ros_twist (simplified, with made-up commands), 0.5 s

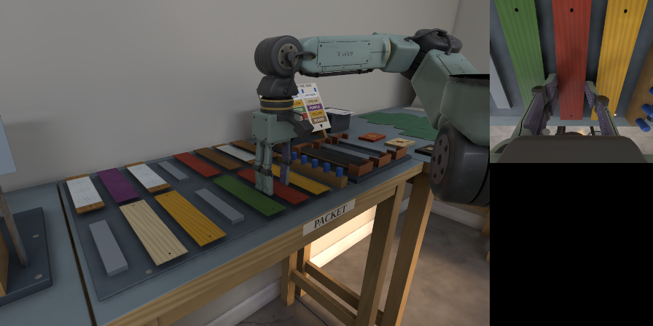R 542 75 16, 0 0 -100, 1 -100 0, 45. Base. Camera 151 440 260, 75 -55 -36, -59 -80 -1

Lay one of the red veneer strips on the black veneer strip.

twist: {linear: {x: 0.001, y: -0.017, z: 0.043}, angular: {x: 0.00, y: 0.00, z: 0.00}}
gripper: {position: 0.039}
cmd_vel: {linear: {x: 0.000, y: 0.000}, angular: {z: 0.000}}
